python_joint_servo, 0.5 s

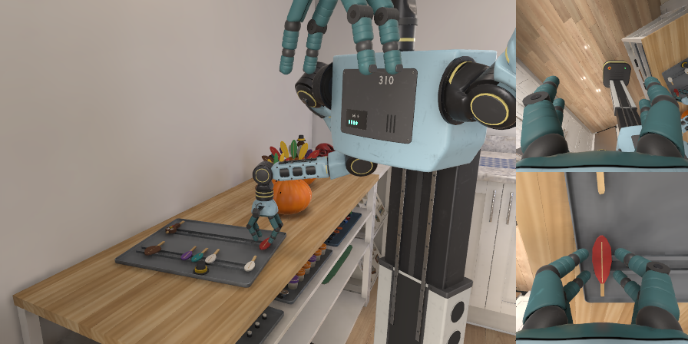R joints -43 -4 47 116 28 -82 8, 100 -454 45, 0 0 -100, 62 -79 0, 34, tips 18 -25 131, 19 25 131, -19 25 131, -19 -25 131. L joints 150 39 -126 85 -48 102 -55, 449 240 594, 0 0 -100, 0 -100 0, 112, tips 19 66 131, 19 -66 131, -19 -66 131, -19 66 131. Torso joints 898. Base. Camera 762 583 587, -51 -82 -25, -85 53 -1
right.servo_j([-0.755, -0.073, 0.824, 2.020, 0.489, -1.435, 0.133])
right.gripper.move(0.034)
right.move_thumb(0.018, -0.025, 0.131)
right.move_index(0.019, 0.025, 0.131)
right.move_middle(-0.019, 0.025, 0.131)
right.move_ring(-0.019, -0.025, 0.131)
left.servo_j([2.624, 0.688, -2.207, 1.487, -0.834, 1.778, -0.952])
left.gripper.move(0.112)
left.move_thumb(0.019, 0.066, 0.131)
left.move_index(0.019, -0.066, 0.131)
left.move_middle(-0.019, -0.066, 0.131)
left.move_ring(-0.019, 0.066, 0.131)
torso.move(0.898)
base.move(0.000, 0.000, 0.000)

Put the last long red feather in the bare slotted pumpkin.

right.servo_j([-0.728, -0.070, 0.798, 1.934, 0.463, -1.367, 0.119])
right.move_middle(-0.019, 0.024, 0.131)
